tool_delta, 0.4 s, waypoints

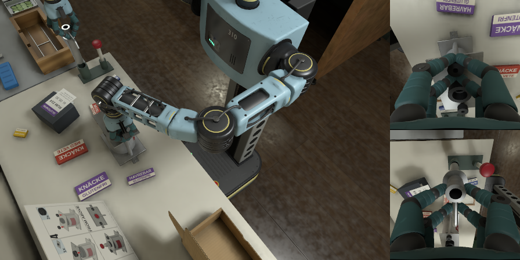R -438 724 833, 0 100 0, 81 0 59, 21, tips 19 -18 129, 19 20 130, -19 10 130, -19 -10 131. L -210 829 469, 0 100 0, -89 0 -46, 0, tips 19 7 130, 19 -5 131, -19 -4 131, -19 8 131. Base. Camera 1839, 3 86 51, 100 -3 0

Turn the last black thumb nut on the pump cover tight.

R500500499500500500485t499528485i501456469m501459467r501541467 L500499500500500587500t500498499i500508496m500508496r500491496 B500500500
